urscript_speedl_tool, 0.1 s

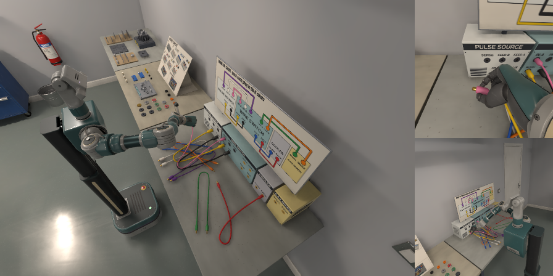R -113 995 1017, -6 83 55, 99 -2 13, 6, tips 17 31 124, 18 60 126, 7 45 62, -11 43 56, -22 42 51. Base. Camera 1979, 0 76 65, 100 -1 0

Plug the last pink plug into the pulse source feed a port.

speedl(in_tool([-0.040, 0.088, -0.073, -0.31, 0.01, 0.71]), a=5)
rq_move(255)
set_thumb([0.006, 0.011, -0.005])
set_index([-0.001, -0.015, -0.005])
set_middle([0.000, 0.000, 0.000])
set_ring([0.000, 0.000, 0.000])
set_little([0.000, 0.000, 0.000])
set_base([0.000, 0.000, 0.00])
